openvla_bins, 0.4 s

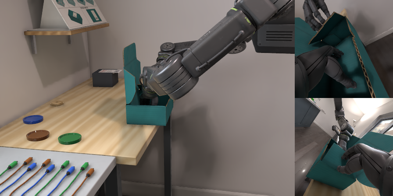R 50 -53 1430, -14 98 -16, -33 -19 -92, 28, tips 14 25 105, 17 62 105, 4 68 104, -10 76 102, -23 77 91. L 16 62 1335, -3 95 30, 11 30 -95, 81, tips 13 11 102, 18 -89 104, 3 -90 105, -11 -90 102, -24 -88 86. Base. Camera 1221, -3 -96 -28

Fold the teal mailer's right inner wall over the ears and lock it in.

127 140 126 141 127 123 206 125 94 133 129 155 129 128 138 130 128 128 128 128 128 128 128 128 128 128 128 128 232 127 128 128 128 128 128 128 129 127 128 128 128 128 128 128 128 128 128
